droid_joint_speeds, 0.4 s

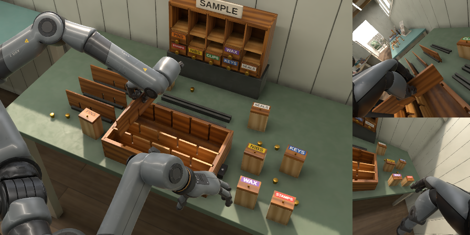R joints -25 80 45 133 72 -84 43, 443 -436 261, -1 -1 -100, 96 -27 -1, 96, tips 17 -13 122, 29 106 123, 6 107 125, -18 107 121. L joints 120 20 -112 73 128 -107 173, 549 36 192, -3 6 -100, 38 -92 -7, 1, tips 16 -37 123, 24 -54 125, 6 -55 124, -13 -42 57. Torso joints 612. Base. Camera 71 -846 1164, 39 56 -73, 81 -58 0

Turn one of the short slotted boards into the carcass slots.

[0.00, 0.01, 0.00, 0.00, 0.00, 0.00, 0.00, 0.00, 0.000, 0.000, 0.000, 0.000, 0.000, 0.000, 0.000, 0.000, 0.000, 0.000, 0.000, 0.000, 0.14, -0.19, -0.22, -0.17, 0.32, 0.06, -0.02, 1.00, 0.000, 0.000, 0.000, 0.000, 0.000, 0.000, 0.000, 0.000, 0.000, 0.000, 0.000, 0.000, -0.001, 0.000, 0.000, 0.000]
